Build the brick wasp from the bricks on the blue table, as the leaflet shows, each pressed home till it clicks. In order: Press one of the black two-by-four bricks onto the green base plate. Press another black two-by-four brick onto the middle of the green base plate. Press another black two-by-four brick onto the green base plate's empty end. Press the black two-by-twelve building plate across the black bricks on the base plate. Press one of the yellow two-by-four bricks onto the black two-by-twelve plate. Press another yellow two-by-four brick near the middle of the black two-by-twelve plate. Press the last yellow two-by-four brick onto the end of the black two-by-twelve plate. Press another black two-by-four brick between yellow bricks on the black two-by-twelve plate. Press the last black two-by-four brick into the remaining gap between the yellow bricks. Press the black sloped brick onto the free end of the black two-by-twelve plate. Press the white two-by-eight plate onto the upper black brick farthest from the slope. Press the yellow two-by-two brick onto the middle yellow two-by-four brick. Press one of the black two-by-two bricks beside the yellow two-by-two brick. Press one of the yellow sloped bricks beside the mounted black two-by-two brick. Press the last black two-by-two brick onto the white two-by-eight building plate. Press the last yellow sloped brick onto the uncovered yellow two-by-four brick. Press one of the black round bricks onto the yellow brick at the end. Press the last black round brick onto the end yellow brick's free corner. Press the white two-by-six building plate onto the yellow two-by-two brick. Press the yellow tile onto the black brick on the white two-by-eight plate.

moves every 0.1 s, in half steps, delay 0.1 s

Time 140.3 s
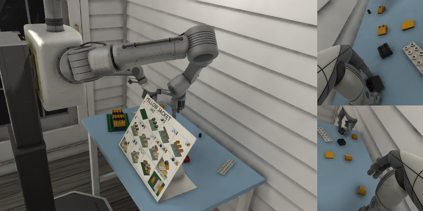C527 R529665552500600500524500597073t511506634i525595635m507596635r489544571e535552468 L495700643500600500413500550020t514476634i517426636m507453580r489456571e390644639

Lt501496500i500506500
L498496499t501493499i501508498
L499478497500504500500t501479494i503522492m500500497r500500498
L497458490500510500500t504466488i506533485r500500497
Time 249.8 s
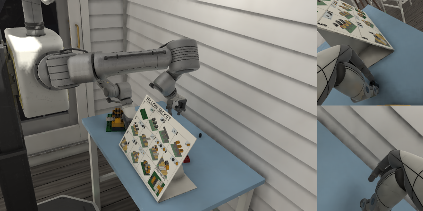C527 R529665552500600500575500566026t514521634i517580635m507547580r489544571e521562465 L470699560500600500448500585004t516464635i517436637m507453581r489457571e392633636

Lt502482494i503518493r500500497
Lt502480493i503519493m500500496r500500497
Lt502480493i503519493m500500497r500500497
Lt502480493m500500497r500500497
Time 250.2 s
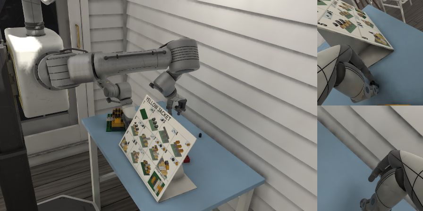C527 R529665552500600500575500566026t514521634i517580635m507547580r489544571e521562465 L470700560500600500448500585002t516463634i518437635m507453577r489457568e392633636

Lt502480493i503519492m500500497r500500497
Lt502481493m500500497r500500497
Lt502481493m500500497r500499497
Lt502480493m500500497r500499497
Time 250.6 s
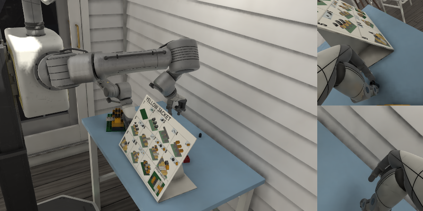C527 R529665552500600500575500566026t514521634i517580635m507547580r489544571e521562465 L470700560500600500448500585002t516463634i519438635m507452573r489456564e392633636

Lt502481493m500500497r500499497
L498500499t503481493m500500497r500499498
Lt503480493m500499497
L498500499t503481493r500498499
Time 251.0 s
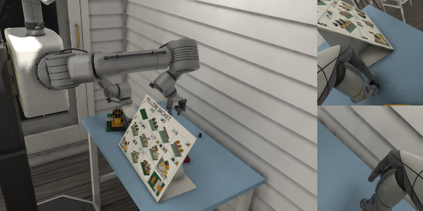C527 R529665552500600500575500566026t514521634i517580635m507547580r489544571e521562465 L470700560500600500448500585002t516463634i519438635m507452569r489455561e392633636

L498496499
L498482499
L496462500500502500500
L484446507500508500500
